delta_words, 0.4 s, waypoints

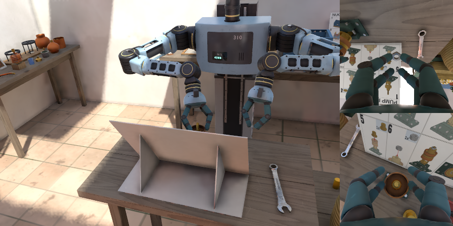R 55 575 882, 5 76 -64, -100 0 -8, 46, tips 19 -31 131, 19 31 131, -19 34 131, -19 -34 131. L 246 546 831, -31 82 -48, 89 8 -44, 14, tips 19 15 132, 19 -15 131, -19 -12 131, -19 12 131. Base. Camera 1503, -4 50 87, 100 9 0

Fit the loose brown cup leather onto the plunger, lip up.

R right 0 open 5t500495500i500505500m500471492r500527492 L right 0 close 14t500497499i499502499m500499500r500500500 B500500500
